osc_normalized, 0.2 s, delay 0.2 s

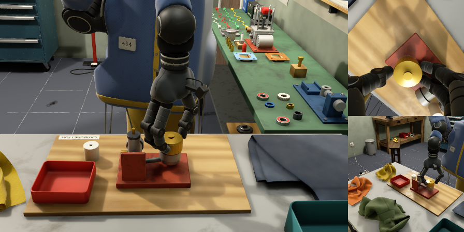R 587 206 105, 0 0 -100, 86 -51 0, 51, tips 0 -36 176, 15 37 178, -15 37 178. Camera 1281 349 563, -85 -17 -49, -22 98 3

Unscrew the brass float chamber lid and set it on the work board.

[0.004, 0.004, 0.055, 0.003, 0.000, -0.510, 0.25, 0.000, -0.008, 0.000, 0.000, 0.000, 0.000, 0.000, 0.000, 0.000]
